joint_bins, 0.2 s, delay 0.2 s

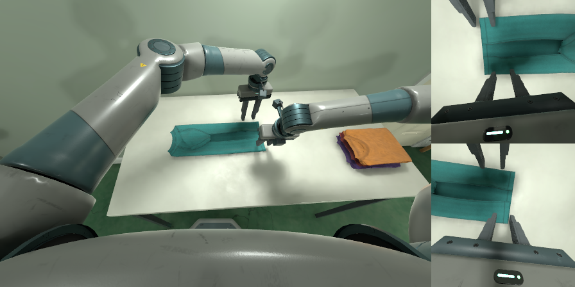R joints 85 49 -111 133 -129 70 89, 502 -211 51, 30 6 -95, 6 -100 -5, 37. L joints 87 -11 -106 57 98 -77 -102, 637 -155 68, -4 2 -100, -19 98 2, 40. Torso joints 726. Base. Head 0 57. Camera 126 -3 637, 54 0 -84, 0 -100 0

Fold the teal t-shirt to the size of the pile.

127 128 128 127 127 128 128 73 124 120 128 116 126 126 118 79 128 128 128 128 128 128
